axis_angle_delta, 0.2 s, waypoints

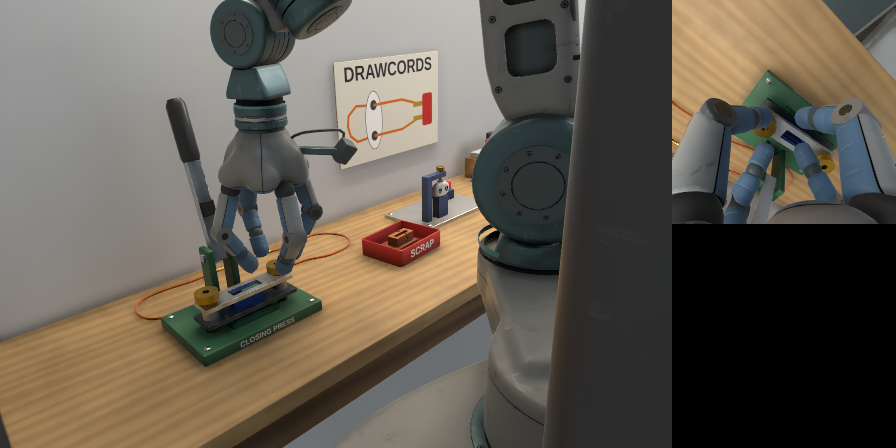R 440 86 945, 5 3 -100, -9 100 2, 40, tips 0 -30 158, 29 0 157, 0 29 157, -30 0 157. Camera -115 283 1197, 83 -44 -35, -49 -87 -7

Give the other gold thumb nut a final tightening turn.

position: 1.7 -1.0 -0.1; rotation: -0.02 -0.03 1.00 20.0; gripper: 4.0; thumb: 0.0 -0.1 -0.1; index: 0.0 0.0 -0.1; middle: 0.0 0.0 0.0; ring: 0.0 0.0 0.0
